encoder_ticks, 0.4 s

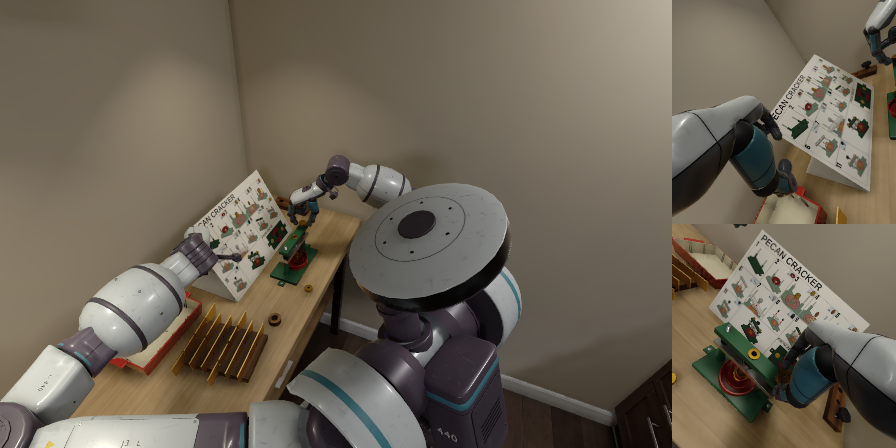R joints 75 62 -40 108 77 -71 -2, 718 -318 162, 0 0 -100, 80 60 0, 15, tips 21 34 153, 24 85 155, 9 55 88. L joints 119 52 -92 123 43 -56 59, 730 80 233, 33 -7 -94, -84 43 -32, 23, tips 24 -28 133, 25 -89 136, 9 -54 93. Torso joints 454. Base. Camera -61 406 1011, 51 -59 -63, -73 -68 6
2907,2751,1595,3272,2927,1246,2029,15,21,34,153,24,85,155,9,55,88,3402,2643,997,3447,2539,1410,2716,23,24,-28,133,25,-89,136,9,-54,93,454,0,0,2048

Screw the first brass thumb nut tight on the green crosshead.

2907,2751,1595,3272,2927,1245,2030,1,2,45,153,42,75,154,9,55,88,3402,2643,997,3447,2539,1410,2716,23,24,-28,133,25,-89,135,9,-55,92,454,0,0,2048
